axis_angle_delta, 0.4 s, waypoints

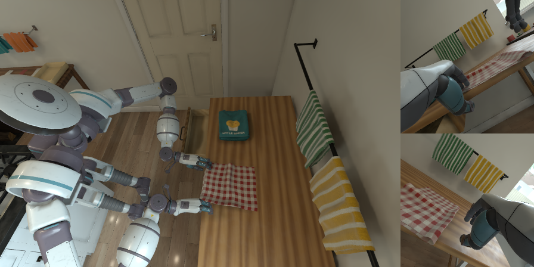R 634 -150 850, 46 1 -89, 89 0 46, 40, tips 21 28 153, 30 88 154, 6 89 154. L 608 118 779, 62 -4 -79, -78 4 -62, 48, tips 22 -28 153, 30 -97 155, 6 -98 154. Base. Camera 759 -404 1886, -15 57 -81, 99 9 -12

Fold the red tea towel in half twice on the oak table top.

right position: 0.0 0.0 0.0; thumb: 0.0 0.0 0.0; index: 0.0 0.0 0.0; middle: 0.0 0.0 0.0
left position: -0.6 -0.7 -0.2; rotation: -0.06 -0.95 0.30 8.9; gripper: 3.1; thumb: 0.0 -0.8 0.0; index: 0.0 0.0 0.0; middle: 0.0 1.8 0.0
base: 0.1 0.0 0.0
